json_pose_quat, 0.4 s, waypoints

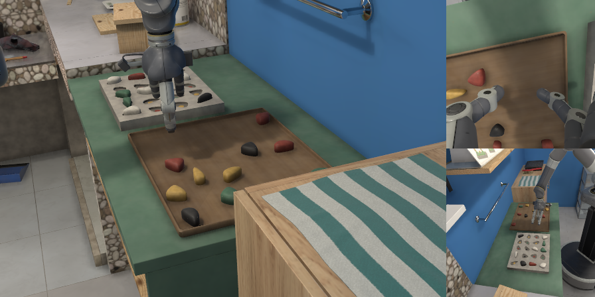R 416 -288 92, 0 -1 -100, 83 56 0, 57, tips 0 -41 176, 30 125 157, 0 39 178, -30 123 158. Base. Camera -622 -1006 628, 78 44 -45, 46 -88 -5
{"arm": {"position": [0.416, -0.288, 0.092], "rotation": [0.004, 0.471, 0.882, -0.002], "gripper": 0.057, "thumb": [0.000, -0.041, 0.176], "index": [0.030, 0.125, 0.157], "middle": [0.000, 0.039, 0.178], "ring": [-0.030, 0.123, 0.158]}, "base": [0.000, 0.000, 0.000]}

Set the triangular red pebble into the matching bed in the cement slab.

{"arm": {"position": [0.334, -0.351, 0.063], "rotation": [-0.001, 0.455, 0.890, 0.000], "index": [0.030, 0.124, 0.157], "middle": [0.000, 0.038, 0.178], "ring": [-0.030, 0.125, 0.156]}}
